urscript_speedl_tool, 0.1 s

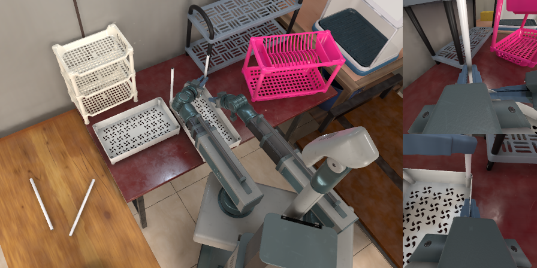R 175 1420 1054, -38 71 59, 86 5 50, 2. L 130 1330 1103, 45 33 83, 88 0 -47, 10. Camera 2214, 8 85 51, 100 -9 0

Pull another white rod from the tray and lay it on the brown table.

speedl(in_tool([0.000, 0.000, 0.000, 0.00, 0.00, 0.00]), a=5) # right
rq_move(254) # right
speedl(in_tool([0.043, -0.003, -0.005, 0.01, 0.21, 0.01]), a=5) # left
rq_move(255) # left
